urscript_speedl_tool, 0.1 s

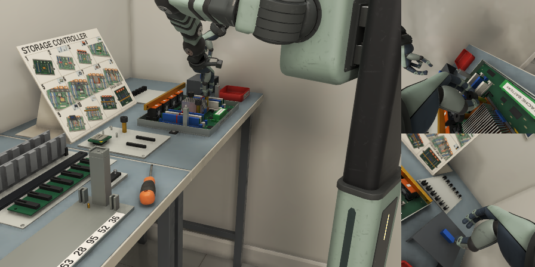R 17 344 1708, 0 100 1, -94 -1 35, 28, tips 13 19 104, 20 60 106, 5 59 105, -8 34 55. L 32 410 1468, 1 100 -1, -34 0 -94, 14, tips 13 -26 105, 18 -53 106, 3 -53 106, -11 -46 102. Base. Camera 481, 1 36 93, 100 -2 0

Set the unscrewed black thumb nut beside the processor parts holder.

speedl(in_tool([0.003, 0.002, -0.001, 0.00, 0.00, 0.00]), a=5) # right
rq_move(164) # right
set_thumb([0.000, 0.000, 0.000]) # right
set_index([0.000, 0.000, 0.000]) # right
set_middle([0.000, 0.000, 0.000]) # right
set_ring([0.000, 0.000, 0.000]) # right
speedl(in_tool([0.000, 0.000, 0.000, 0.01, 0.02, -1.77]), a=5) # left
rq_move(254) # left
set_thumb([0.000, -0.020, -0.010]) # left
set_index([0.000, 0.010, 0.000]) # left
set_middle([0.000, 0.010, 0.000]) # left
set_ring([0.000, 0.000, 0.000]) # left
set_base([0.000, 0.000, 0.00])
